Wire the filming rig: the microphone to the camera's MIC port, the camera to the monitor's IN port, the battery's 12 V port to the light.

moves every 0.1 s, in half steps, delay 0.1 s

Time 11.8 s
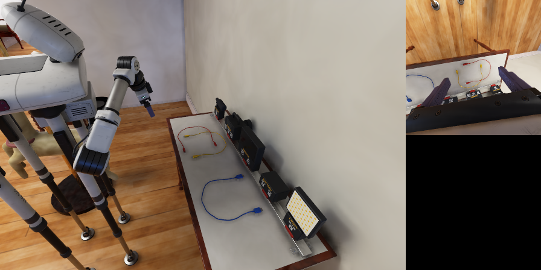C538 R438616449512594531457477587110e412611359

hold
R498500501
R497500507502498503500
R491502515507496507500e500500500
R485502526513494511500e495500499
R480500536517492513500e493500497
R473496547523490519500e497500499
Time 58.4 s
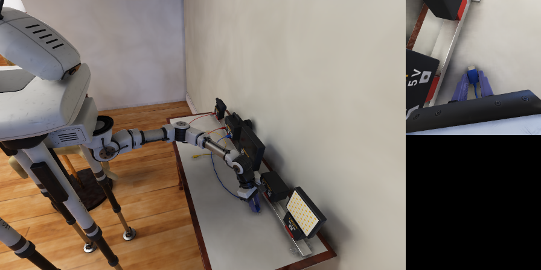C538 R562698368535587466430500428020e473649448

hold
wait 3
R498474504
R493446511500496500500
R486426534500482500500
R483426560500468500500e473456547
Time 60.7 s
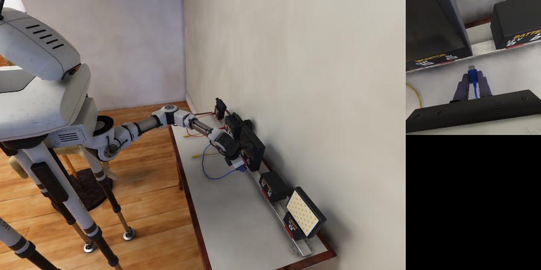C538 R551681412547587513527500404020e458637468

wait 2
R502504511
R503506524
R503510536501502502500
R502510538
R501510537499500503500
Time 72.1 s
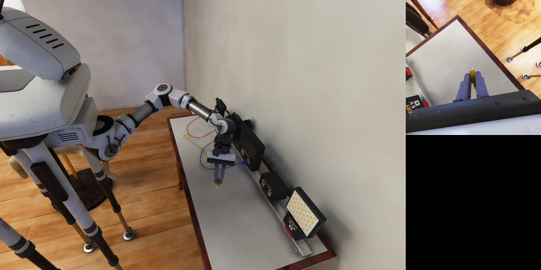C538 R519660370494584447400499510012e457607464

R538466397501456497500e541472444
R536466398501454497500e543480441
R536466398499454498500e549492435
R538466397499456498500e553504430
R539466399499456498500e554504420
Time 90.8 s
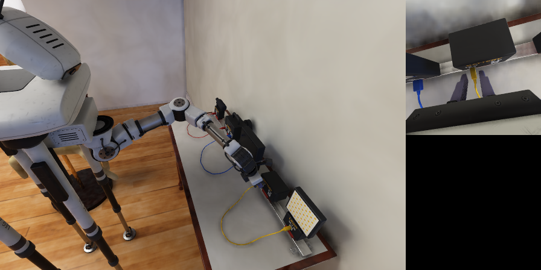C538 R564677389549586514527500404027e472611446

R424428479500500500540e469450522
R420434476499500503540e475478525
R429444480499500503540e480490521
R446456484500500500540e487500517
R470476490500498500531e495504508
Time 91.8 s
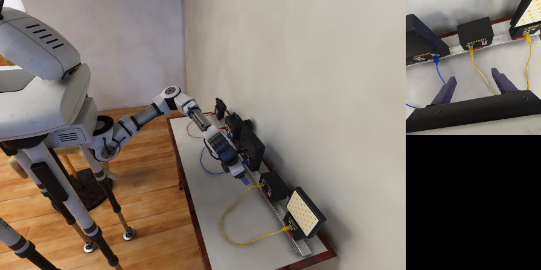C538 R543658383549586514527500404080e466604452

hold
hold
hold
hold
hold
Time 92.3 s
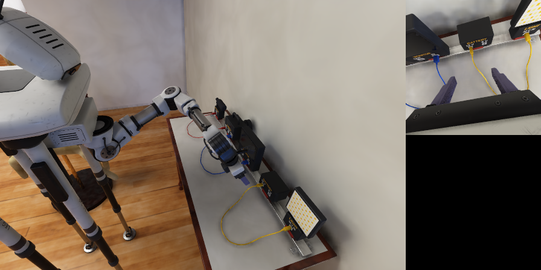C538 R543658383549586514527500404080e466604452

hold
hold
hold
hold
hold
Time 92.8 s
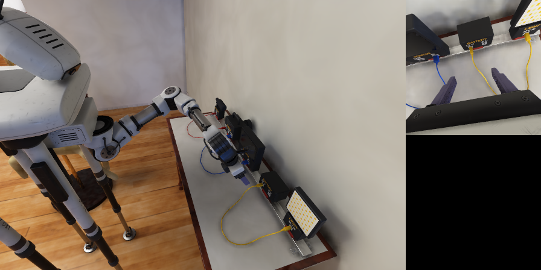C538 R543658383549586514527500404080e466604452

done
